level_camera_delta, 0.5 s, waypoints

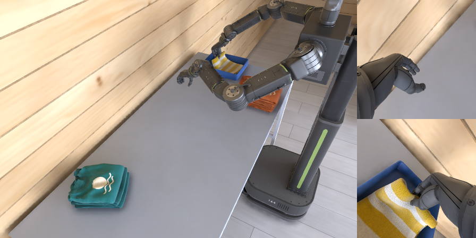R 217 906 1571, 11 99 -6, -88 13 45, 3, tips 9 26 105, 19 41 105, 2 42 107, -11 40 103, -24 40 92. L 1 858 1218, -10 99 9, 74 14 -65, 32, tips 13 -17 104, 18 -62 105, 4 -62 105, -11 -62 102, -23 -64 92. Base. Camera 981, -3 68 73, 100 5 0

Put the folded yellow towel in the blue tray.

R476527502502488505497t508535484i496481489m502487492r500498499l500501500 L500500500t500501500i500500500m500500500r500501500l500500500 B500500500
